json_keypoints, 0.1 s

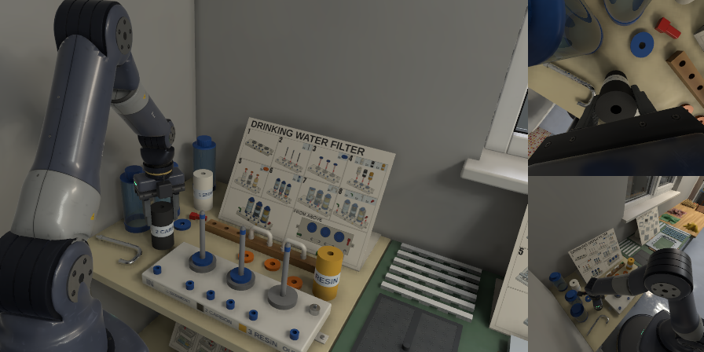R 478 164 84, 0 -1 -100, 87 -50 0, 56. Base. Camera -217 -490 686, 79 42 -45, 50 -87 6
{"arm": {"points": [478.1, 164.3, 204.1, 445.0, 182.4, 84.1, 510.6, 144.8, 84.1]}, "base": [0.0, 0.0, 0.000]}

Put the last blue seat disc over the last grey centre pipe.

{"arm": {"points": [478.4, 164.2, 201.9, 449.2, 179.8, 81.9, 506.4, 147.1, 81.8]}, "base": [0.0, 0.1, 0.000]}
